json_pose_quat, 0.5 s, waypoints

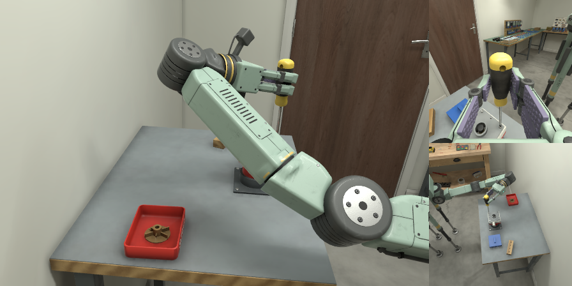R 620 -346 281, -87 -45 -23, -46 89 0, 32. Base. Camera 835 363 473, -10 -90 -43, -100 9 4
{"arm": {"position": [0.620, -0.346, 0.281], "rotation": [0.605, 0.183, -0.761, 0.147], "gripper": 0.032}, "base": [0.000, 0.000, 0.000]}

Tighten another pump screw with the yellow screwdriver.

{"arm": {"position": [0.619, -0.347, 0.275], "rotation": [0.602, 0.205, -0.754, 0.164], "gripper": 0.000}}
